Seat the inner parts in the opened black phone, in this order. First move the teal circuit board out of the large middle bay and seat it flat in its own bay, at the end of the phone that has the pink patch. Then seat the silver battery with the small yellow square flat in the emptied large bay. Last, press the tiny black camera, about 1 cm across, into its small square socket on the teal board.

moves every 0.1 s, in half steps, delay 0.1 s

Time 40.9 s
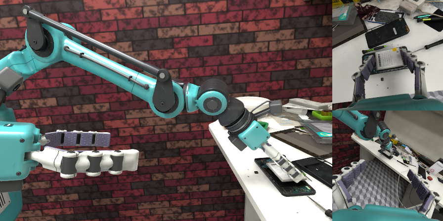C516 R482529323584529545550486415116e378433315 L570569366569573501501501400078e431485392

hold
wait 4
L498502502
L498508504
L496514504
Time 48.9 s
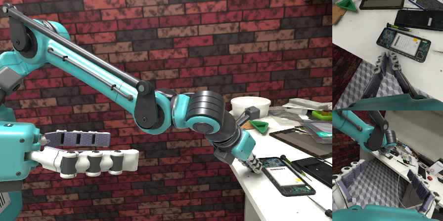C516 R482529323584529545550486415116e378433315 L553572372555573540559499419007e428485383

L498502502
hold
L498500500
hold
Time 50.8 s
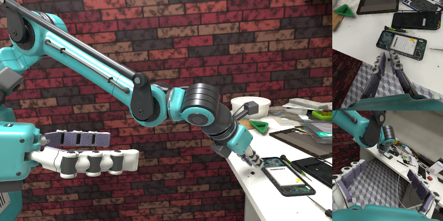C516 R482529323584529545551486415116e378433315 L553569373559574533549500413017e426479386

L500478504500574498500
L500482504498576498500
L498484504498576500500
L498488504498576500500
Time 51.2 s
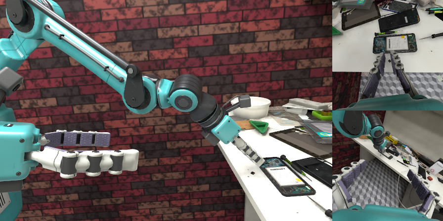C516 R482529323584529545551486415116e378434315 L554566373567573512517500401017e423470393

L498490504500576498500
L498492504500576498500
L498494504500576498500
L498498504498576498500
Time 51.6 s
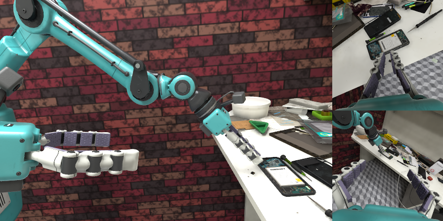C516 R482529323584529545551486415116e378434315 L553565373565574482472500404017e423467401

L498500504498576500500
L498504504498570500500
L496506502498562500500
L496510502498548498500
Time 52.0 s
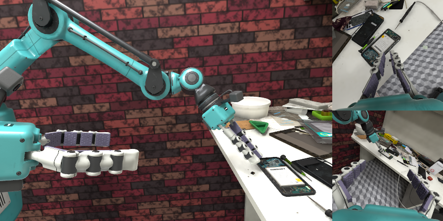C516 R482529323584529545551486415116e378434315 L553565374553574458438500422017e427472408

L496510502500534498500
L498512500500520498500
L498510500
L498508502
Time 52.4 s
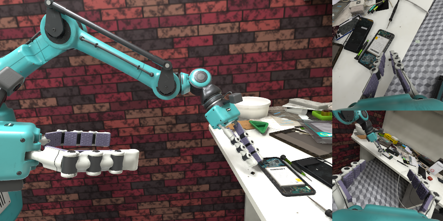C516 R482529323584529545550486415116e378433315 L553567374543573447422500437017e430478411

L498504502
hold
hold
hold
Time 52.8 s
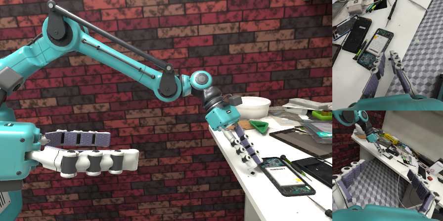C516 R482529323584529545550486415116e378433315 L553569374542573446421500438017e431479412

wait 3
L496504500
L496510498500498500500
L496516498
L496516498
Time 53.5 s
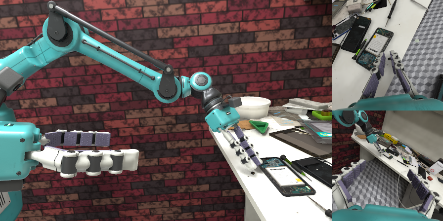C516 R482529323584529545550486415116e378433315 L553570374542573446421500438017e431479412

L496514500
L496510500
L498506500
hold
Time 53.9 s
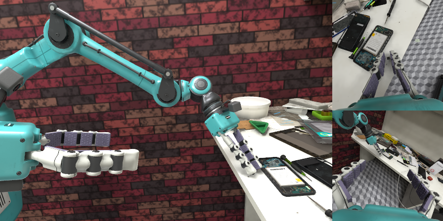C516 R482529323584529545550486415116e378433315 L553573374543573447422500438017e432480411

L498500502
hold
L498498502
L498496500500500500492
hold
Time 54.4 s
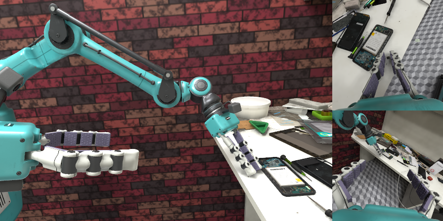C516 R482529323584529545550486415116e378433315 L553573374543573447422500438017e432481411

L498496500
hold
hold
hold
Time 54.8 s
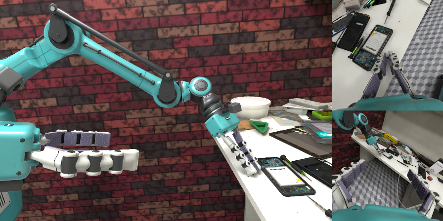C516 R482529323584529545550486415116e378433315 L553573374543573447422500438009e432481411

L500488502500498500500
L502480502500494500500
L506470506500486500500
L508466507500478500500
L515466511500466500500
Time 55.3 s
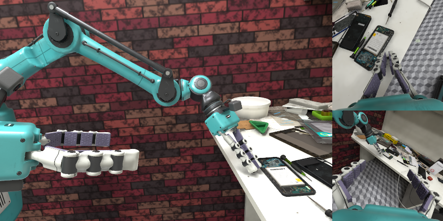C516 R482529323584529545550486415116e378433315 L553571374544573448423500436009e431479411

L519468515500458500500
L521474517500452498500
L523478517500450498500
L523484519500450498500
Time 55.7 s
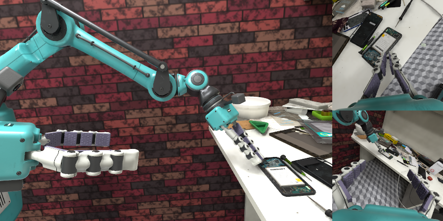C516 R482529323584529545550486415116e378433315 L556567376551573456435500424009e429474409

L523488519500450500500
L523492519500450500500
L523494519500448500500
L523496519500448498500
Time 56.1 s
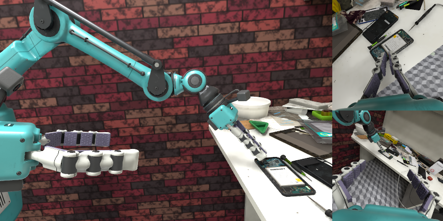C516 R482529323584529545550486415116e378433315 L560566379562573473460500408009e427472406

L521500517500450498500
L519502517500454498500
L517506515500458498500
L513510511500466500500
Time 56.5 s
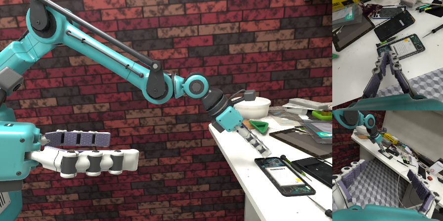C516 R482529323584529545550486415116e378433315 L563566381567573488483500401009e428474402

L509514509500476500500
L504514506500486500500
L502512504
L500508502
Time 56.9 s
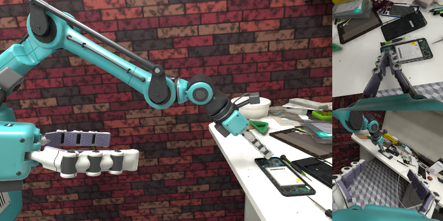C516 R482529323584529545550486415116e378433315 L565568383568573500500500400009e429477400

hold
hold
hold
hold
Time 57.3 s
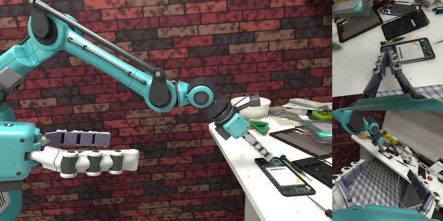C516 R482529323584529545550486415116e378433315 L566570383568573501502500400009e429478400

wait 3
L498500502
L498504502
L498506502
L498508500
hold
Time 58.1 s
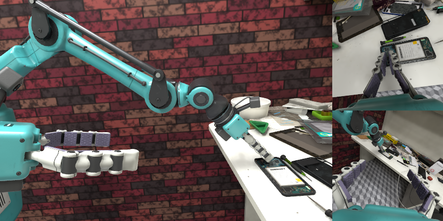C516 R482529323584529545550486415116e378433315 L566571383568573501502500400009e430479400

L498504500
hold
hold
hold
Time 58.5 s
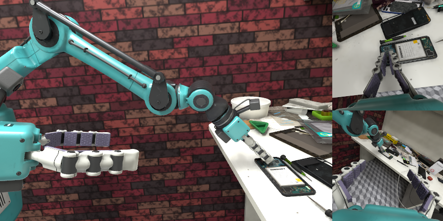C516 R482529323584529545550486415116e378433315 L566572383568573501502500400009e430479400

hold
hold
hold
hold
L498496502500500500504
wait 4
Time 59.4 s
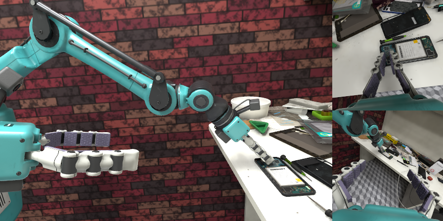C516 R482529323584529545550486415116e378433315 L566572383568573501502500400013e430479400

hold
L498492500
L498488500
L500488500
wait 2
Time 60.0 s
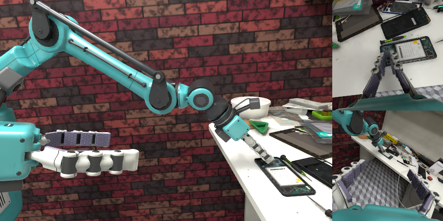C516 R482529323584529545550486415116e378433315 L566571383568573501502500400013e430479400

L500496500
L500496500500500500487
hold
hold
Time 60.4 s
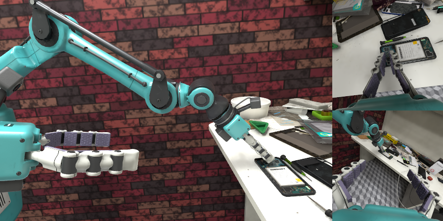C516 R482529323584529545550486415116e378433315 L566571383568573501502500400013e430479400

hold
L498498502
L498502502
L498504502
L498504500
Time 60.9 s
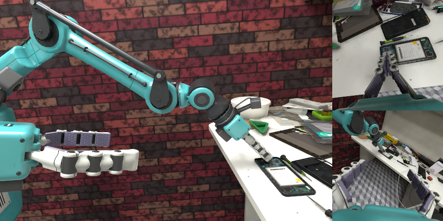C516 R482529323584529545550486415116e378433315 L566571383568573501502500400000e430479400

L498504500
L498502500
L498502500
hold
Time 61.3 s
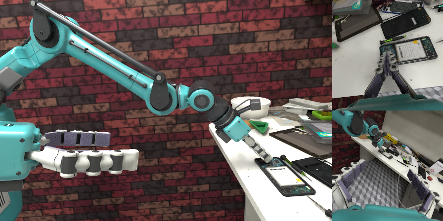C516 R482529323584529545550486415116e378433315 L566572383568573501502500400000e430480399

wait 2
L498494500
L496482500500500500540
L490462501500500500540
L482440501500500500540
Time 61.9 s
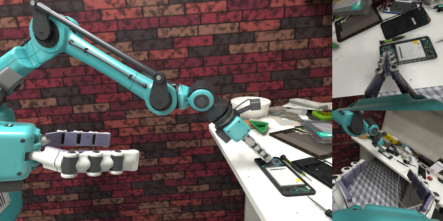C516 R482529323584529545550486415116e378434315 L566571383568573502502500400000e430479399

L468422502500500500540
L456414501500500500540
L448418499500500500540
L446428499500500500540
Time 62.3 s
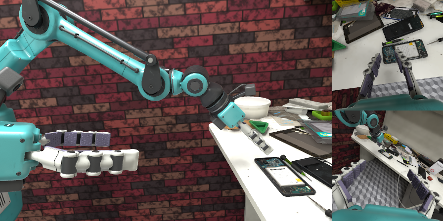C516 R482529323584529545550486415116e378434315 L562562383568573502502500400042e426471400

L452444501500500500540
L462460500500500500540
L476476501500500500532
hold
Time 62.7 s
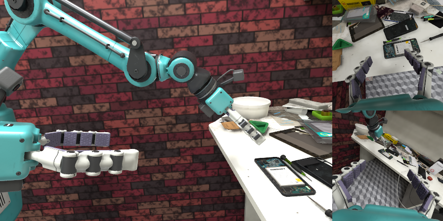C516 R482529323584529545550486415116e378434315 L554552383568573502502500400105e419461401

hold
hold
L498496500
hold
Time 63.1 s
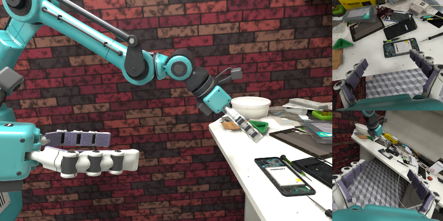C516 R482529323584529545550486415116e378434315 L553551383568573502502500400116e417460401

hold
hold
hold
hold
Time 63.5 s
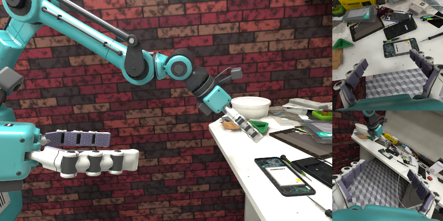C516 R482529323584529545550486415116e378434315 L553551383568573502502500400116e417460401

done
